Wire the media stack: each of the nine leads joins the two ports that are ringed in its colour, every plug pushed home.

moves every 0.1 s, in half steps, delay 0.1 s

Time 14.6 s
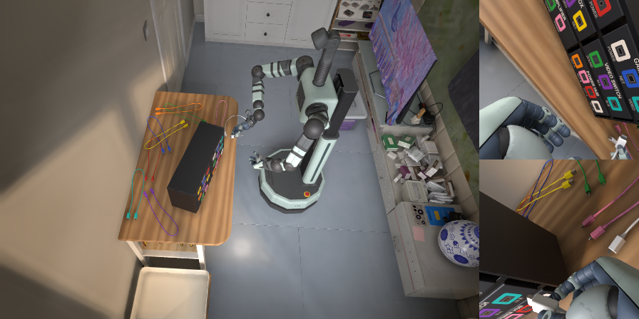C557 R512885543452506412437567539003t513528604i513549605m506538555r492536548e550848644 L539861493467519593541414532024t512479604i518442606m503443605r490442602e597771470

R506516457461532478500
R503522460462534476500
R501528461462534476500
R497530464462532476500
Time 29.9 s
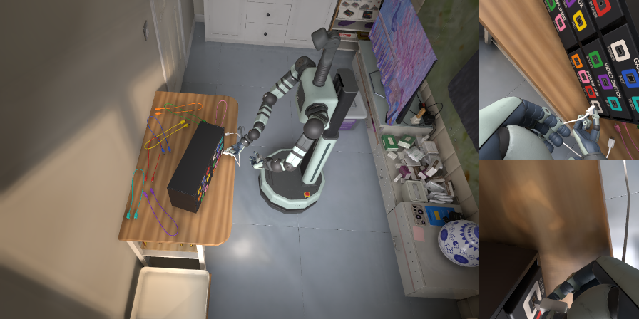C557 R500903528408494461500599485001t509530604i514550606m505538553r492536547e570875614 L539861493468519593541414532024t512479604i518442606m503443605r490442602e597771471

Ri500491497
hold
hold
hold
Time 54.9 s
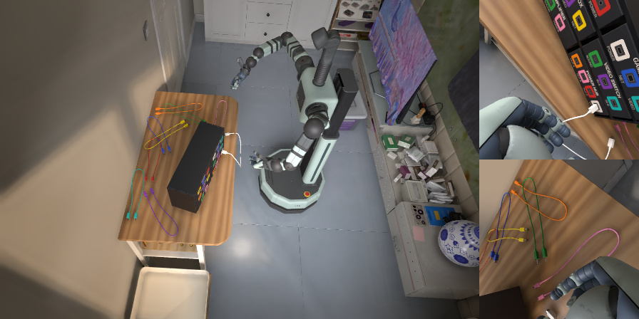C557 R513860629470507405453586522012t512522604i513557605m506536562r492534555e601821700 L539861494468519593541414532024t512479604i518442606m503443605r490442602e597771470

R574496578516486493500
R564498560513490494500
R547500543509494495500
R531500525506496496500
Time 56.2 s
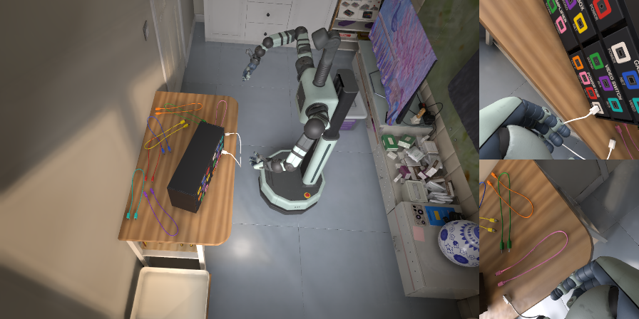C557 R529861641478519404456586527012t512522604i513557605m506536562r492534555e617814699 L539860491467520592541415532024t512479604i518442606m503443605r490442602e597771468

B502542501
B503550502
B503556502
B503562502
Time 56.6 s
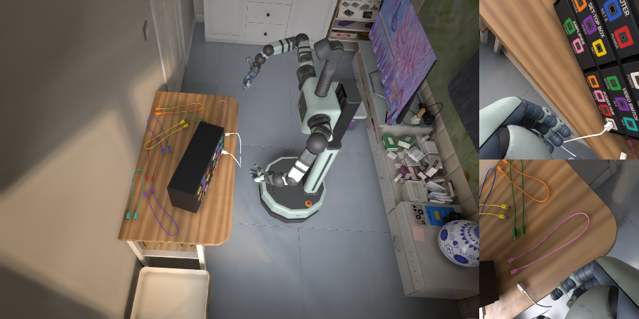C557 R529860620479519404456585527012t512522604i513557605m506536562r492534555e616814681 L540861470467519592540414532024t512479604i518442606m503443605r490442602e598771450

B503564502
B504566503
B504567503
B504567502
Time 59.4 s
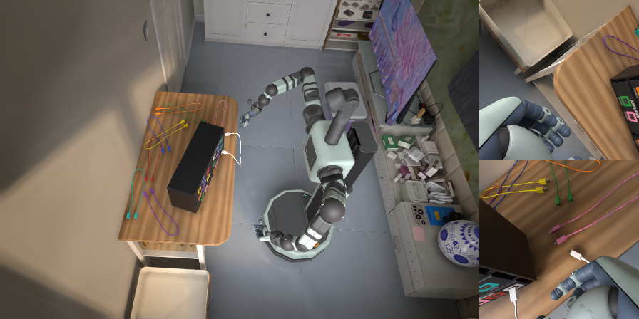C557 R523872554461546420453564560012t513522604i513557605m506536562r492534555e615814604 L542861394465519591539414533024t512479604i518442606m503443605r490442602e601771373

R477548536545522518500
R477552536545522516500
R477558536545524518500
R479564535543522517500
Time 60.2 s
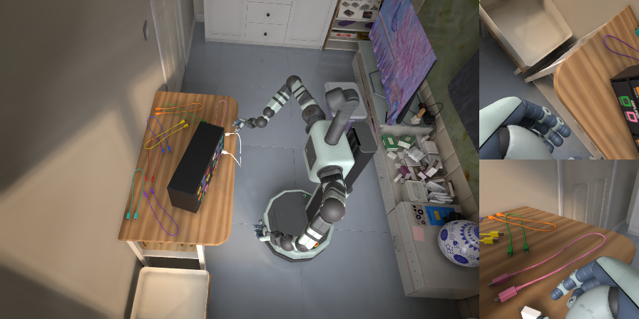C557 R513898570430566473469505595012t513522604i513557605m506536562r492534555e599828601 L542861394465519591539414533024t512479604i518442606m503443605r490442602e601771373

R497512507507504505500
R499502502
hold
hold
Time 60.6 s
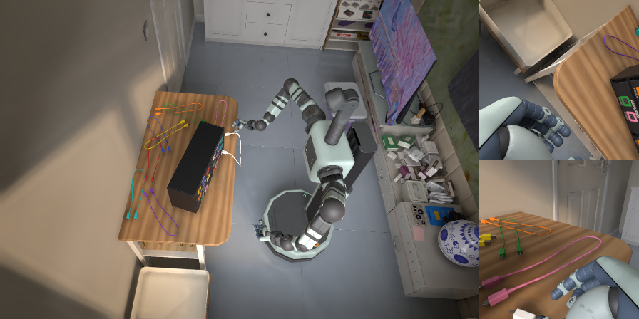C557 R512901571428566479472500596012t513522604i513557605m506536562r492534555e596832600 L542861394465519591539414533024t512479604i518442606m503443605r490442602e601771373

hold
hold
R501498498
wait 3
R493504497
R483510495500498500500
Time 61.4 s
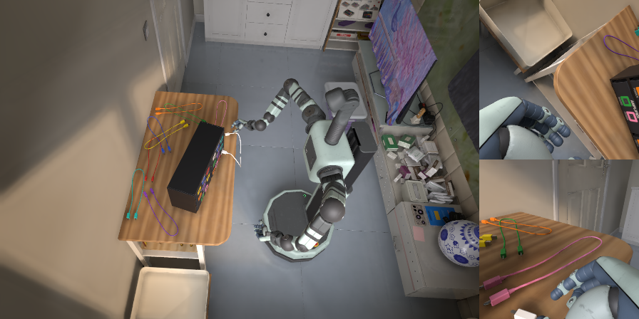C557 R511901571428565478472500596012t513522604i513557605m506536562r492534555e595833599 L542861394465519591539414533024t512479604i518442606m503443605r490442602e601771373

R475518492500496500500e485522490
R471526492500496500500
R480530496500496500500
R488528497
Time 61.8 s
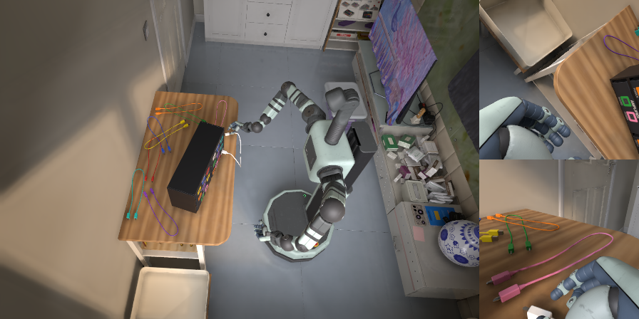C557 R505906569428565476469500595012t513522604i513557605m506536562r492534555e592836597 L542861394465519591539414533024t512479604i518442606m503443605r490442602e601771373

R498522499
R503516499
R503510499
R502506501
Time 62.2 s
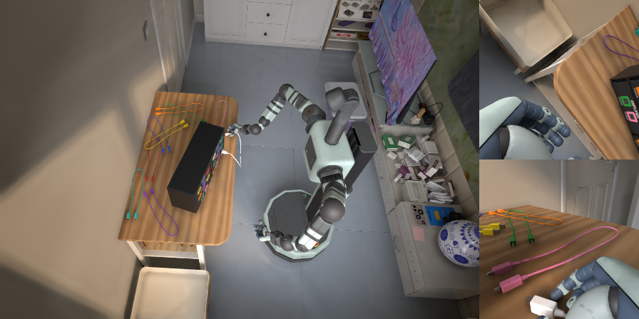C557 R505910569428565476468500595012t513522604i513557605m506536562r492534555e590840596 L542861394465519591539414533024t512479604i518442606m503443605r490442602e601771373

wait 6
R502500501
hold
hold
hold
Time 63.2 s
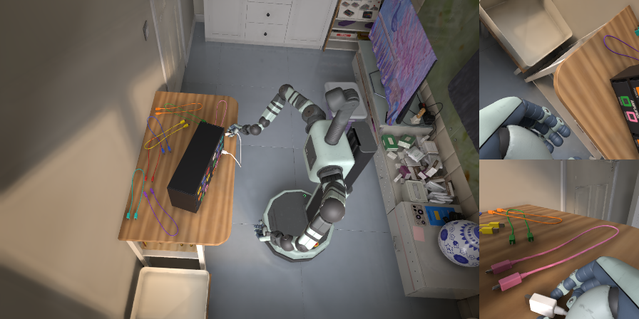C557 R505911569428565476469500595012t513522604i513557605m506536562r492534555e590840595 L542861394465519591539414533024t512479604i518442606m503443605r490442602e601771373

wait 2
R504500501500498500500t500502500i500497500
R506500502500494500500t500503500i500495500
hold
Rt500503500i500495500
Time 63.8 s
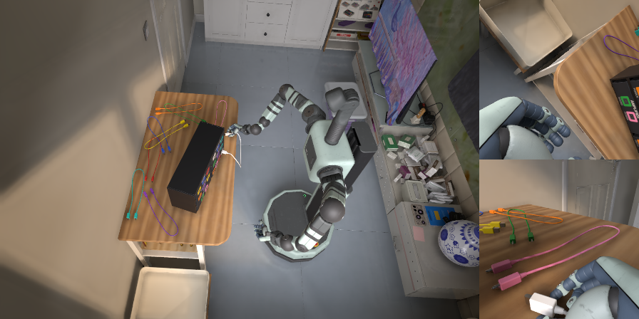C557 R505911570429565475467500594010t513523604i513555605m506536562r492534555e590840596 L542861394465519592539414533024t512479604i518442606m503443605r490442602e601771373

Rt500503500i501495500
Ri501495500
Rt500503501i501494500
R500500500i500494500
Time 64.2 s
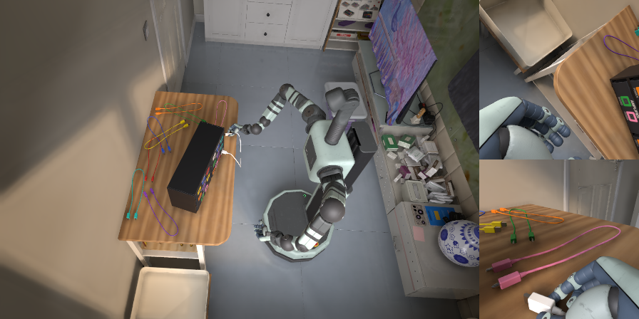C557 R505911570429566474466500594004t513526604i514550606m506536562r492534555e590839596 L542861394465519591539414533024t512479604i518442606m503443605r490442602e601771373

Rt500503499i500495498
Rt500509497i501490496m500500498r500500498
Rt501515494i503485493m500500497
Rt501514495i503486494r500500497
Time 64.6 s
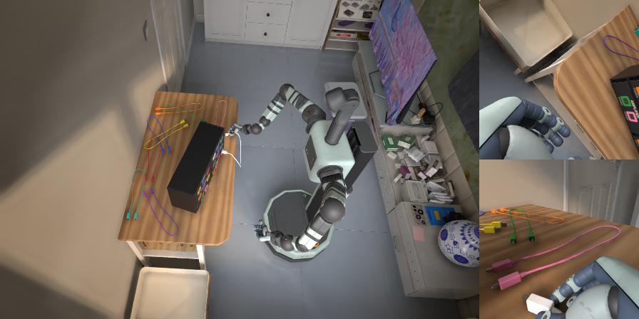C557 R505911570429565474466500594003t513527605i513547606m506536562r492534555e590839596 L542861394465519592539414533024t512479604i518442606m503443605r490442602e601771373

R502498501t500512496i502488495m500500497
R502492501t500507498i500493497m500500497r500500498
R502482501t500506499i500493498r500500498
R502472501i501493498m500500497r500500498
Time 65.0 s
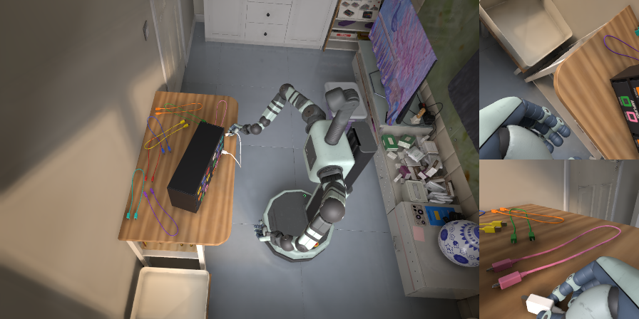C557 R505911570429566474466500594002t513527604i514547605m506537558r492534552e590839596 L542861394465519591539414533024t512479604i518442606m503443605r490442602e601771373

R502460501r500500498
R503456499
R500462500
R500474500t501507498m500501499r500501499
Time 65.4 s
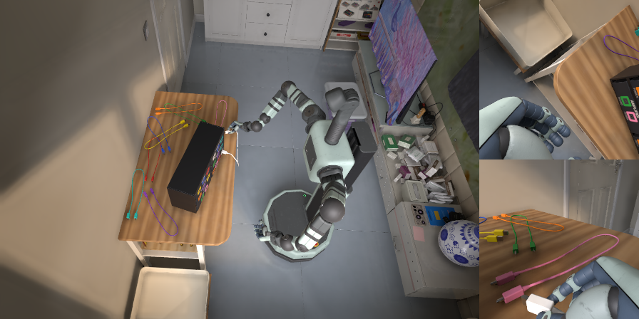C557 R505902570429565474466500594003t513527605i514547606m506537555r492534550e593834598 L542861394465519592539414533024t512479604i518442606m503443605r490442602e601771373

R502486501
R503494499
hold
hold
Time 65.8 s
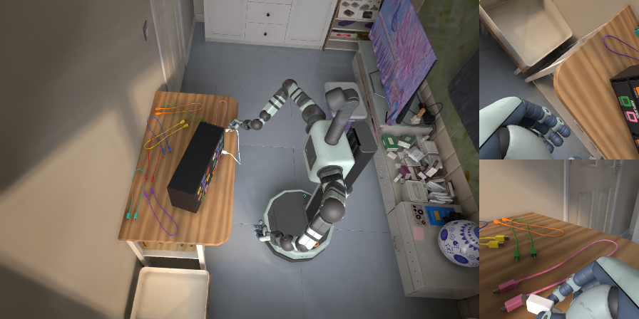C557 R505900570429566474466500594003t513527605i514547606m506538554r492535549e594833599 L542861394465519591539414533024t512479604i518442606m503443605r490442602e601771373

hold
hold
R500494489496502500500
R498486478487504499500
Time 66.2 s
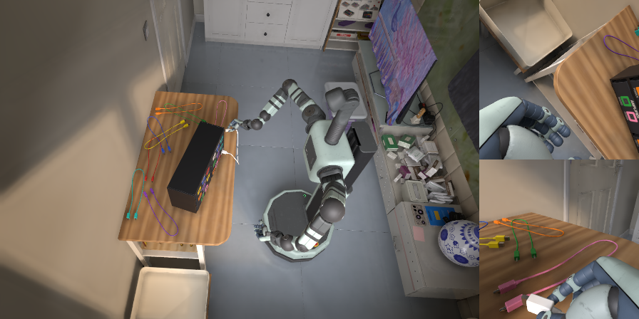C557 R505900570429565474466501594003t513527605i514547606m506538554r492535549e593833599 L542861394465519591539414533024t512479604i518442606m503443605r490442602e601771373

R499476459477506499500
R500468442467510497500
R498462426458512498500
R498458415453514498500t503507498r500501499e460520482
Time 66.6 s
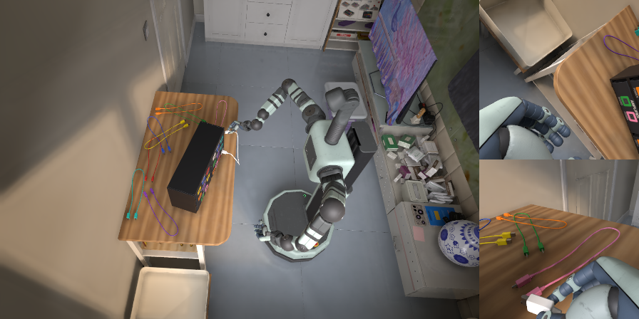C557 R505895561428561467471517594003t513527605i514547606m506538554r492535549e592832598 L542861394465519591539414533024t512479604i518442606m503443605r490442602e601771373

R500462409451514498500t502507498
R503464406450516497500t502508498i501492497
R503466406450516497500t501506498i501493497m500500499
R501468406450514497500t500507498i501492497
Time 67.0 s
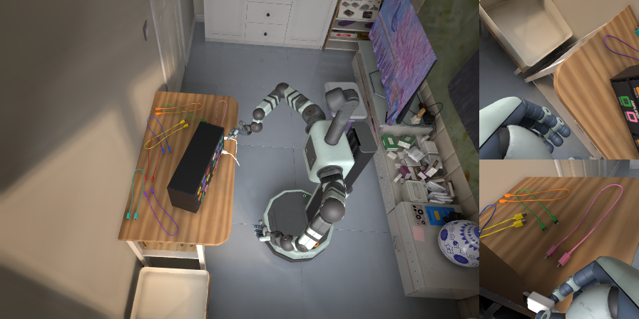C557 R504886541425547454480550584003t515527605i514548606m506538554r492536548e582836593 L542861394465519591539414533024t512479604i518442606m503443605r490442602e601771373

R501472406450514497500i501493498
R501474408450514497500m500500501e458520459
R498476413450514497500e467522463
R497478417450514497500e473524465
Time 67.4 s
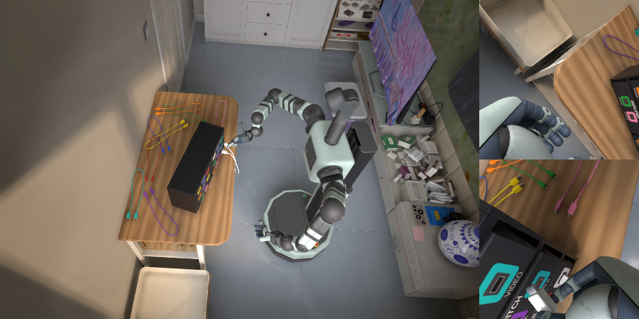C557 R504880520420530447489578561003t514527604i514547606m506538554r492536548e571840584 L542861394465519591539414533024t512479604i518442606m503443605r490442602e601771373

R492478423450516497500e480526470
R489480431450514497500
R488480439451514498500
R486484449453514498500
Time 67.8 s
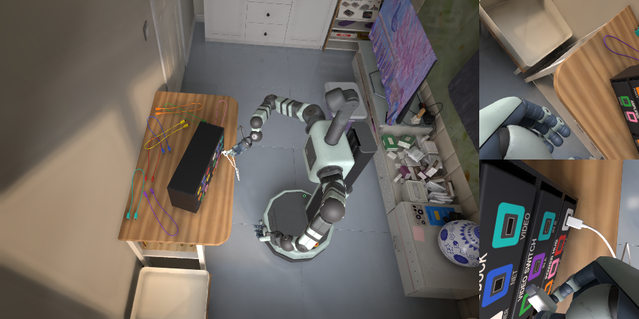C557 R501874501415510449497597524003t514527604i514547606m506538555r492536548e566847576 L542861394465519592539414533024t512479604i518442606m503443605r490442602e602771373

R483484461460512499500
R486486471466508499500
R492490482476506501500
R497494492485504500500
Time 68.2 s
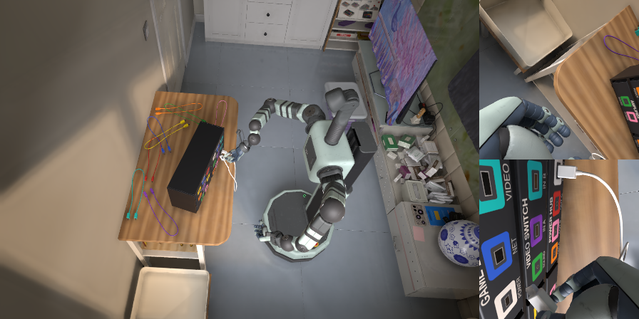C557 R498871493411498455499600497003t514527604i514547606m506538555r492536548e567850575 L542861394465519592539414533024t512479604i518442606m503443605r490442602e602771373

R499496497
hold
hold
hold
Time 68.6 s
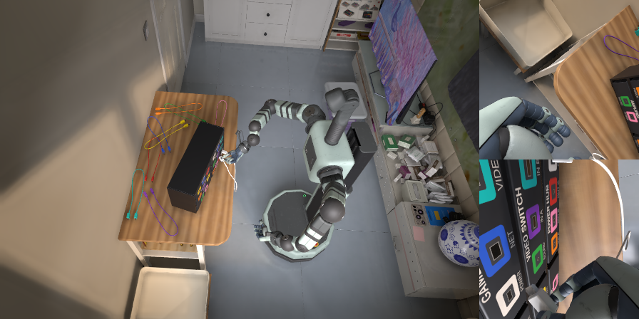C557 R497870492410495456499600491003t514527604i514547606m506538555r492536548e567851575 L542861394465519592539414533024t512479604i518442606m503443605r490442602e602771373

R503500503502494501500
R503500503502488501500e508502507
R500498504504480501500
R500498504506472502500
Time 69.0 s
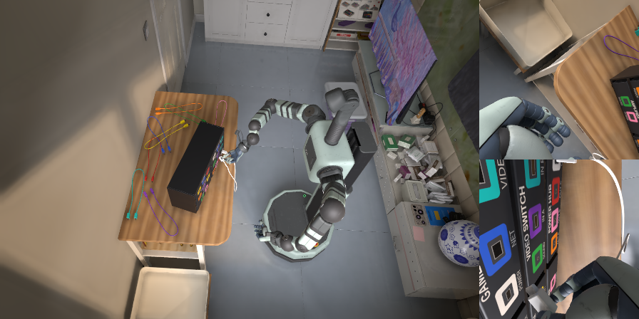C557 R497870492413496451499600492003t514527604i514547606m506538555r492536548e568851576 L542861394465519592539414533024t512479604i518442606m503443605r490442602e602771373

R500496506507470503500
R501498507508468501500
R500498506508468501500e498468516
R500498504506468502500
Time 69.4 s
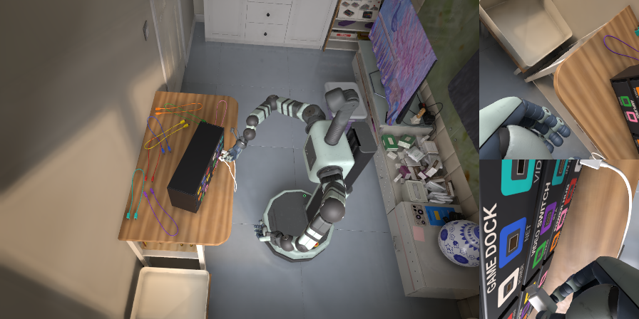C557 R497870493427498432499600498003t514527604i514547606m506538555r492536548e570847579 L542861394465519592539414533024t512479604i518442606m503443605r490442602e602771373

R500496504506468502500
R500498504508468501500
R498498506508468501500
R499496504507470503500
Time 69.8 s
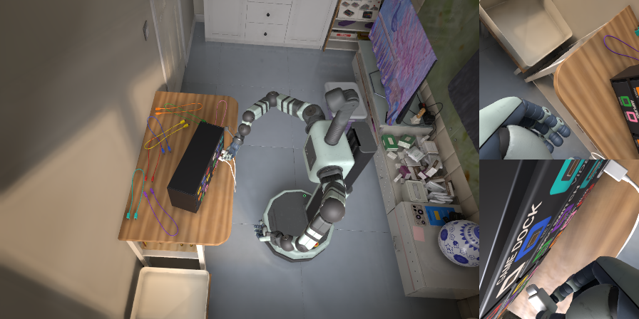C557 R497870493445501416498600503003t514527604i514547606m506538555r492536548e569842581 L542861394465519592539414533024t512479604i518442606m503443605r490442602e602771373

R497496503506474502500
R494498504504480500500
R489498506504488501500
R487498506502494501500
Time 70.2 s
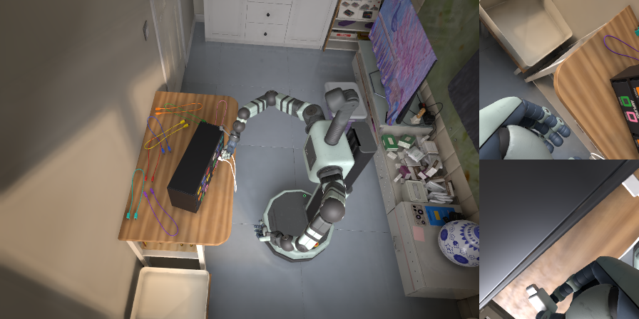C557 R496870494461504408496600507003t514527604i514547606m506538555r492536548e566839580 L542861394465519592539414533024t512479604i518442606m503443605r490442602e602771373

R488498504
R492500503
hold
hold
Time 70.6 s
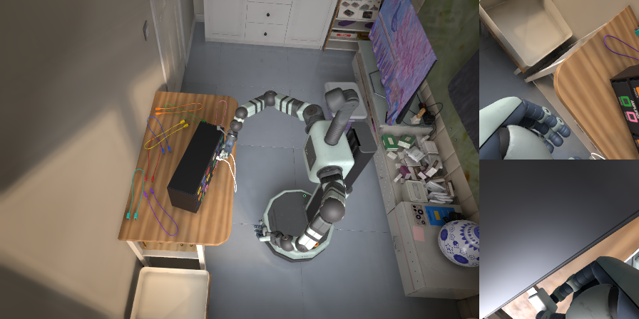C557 R494870494462505408496600507003t514527604i514547606m506538555r492536548e565838579 L542861394465519592539414533024t512479604i518442606m503443605r490442602e602771373

hold
R499498504500494500500
R496496505501490498500
R496496505501492498500
R497498503
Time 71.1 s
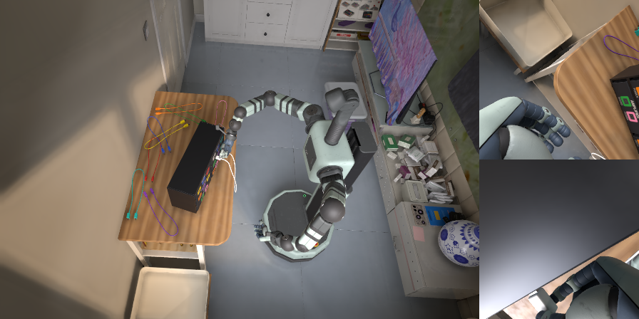C557 R493869495466505406496600507003t514527604i514547606m506538555r492536548e563837578 L542861394465519592539414533024t512479604i518442606m503443605r490442602e602771373

R497498501
R497498501
R499496504
R499496504
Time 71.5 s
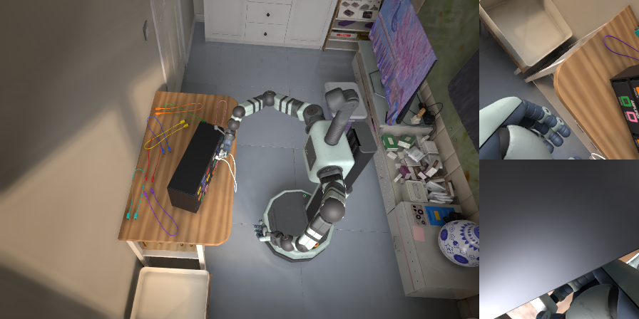C557 R492869495467505406496600507003t513527604i514547606m506538555r492536548e563837577 L543861394465519592539414533024t512479604i518442606m503443605r490442602e602771373

R499500504t503507498i501492497
Rt503509497i501490496m500500499
R497500503t503510497i502489496
R497496503t503512496i502488495r500501499
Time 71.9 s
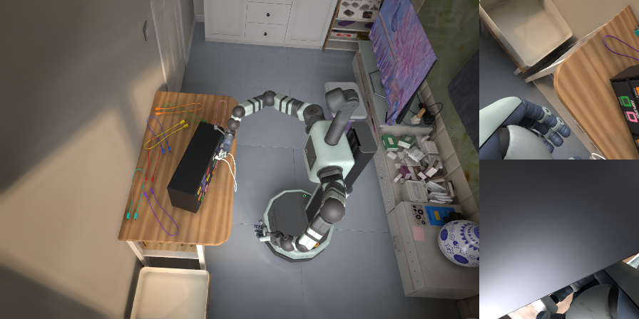C557 R492869495467505406496600507003t513527604i513547605m506538554r492536548e563837577 L543861394465519592539414533024t512479604i518442606m503443605r490442602e602771373

R496496505t503513496i502487495m500500499
R495496507t503515496i502485494
R495498507
hold
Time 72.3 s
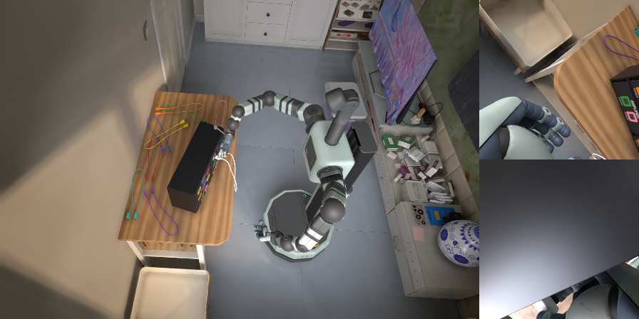C557 R492869495468506406496600507002t513527604i513547605m506538553r492537547e563836577 L543861394465519592540414533024t512479604i518442606m503443605r490442602e602771373

Rt504514495
hold
hold
R499498504
R502498501
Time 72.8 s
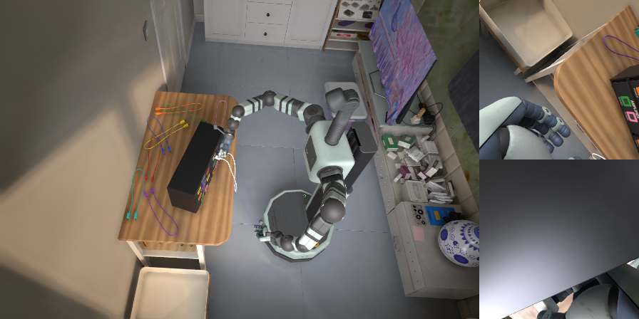C557 R492869495468506406496600507002t513528604i513547606m506538553r492537547e562836577 L543861394465519592540414533024t512479604i518442606m503443605r490442602e602771373

R504500500500500500500
R510500497
R514500497
R514500497t502509497i502490496
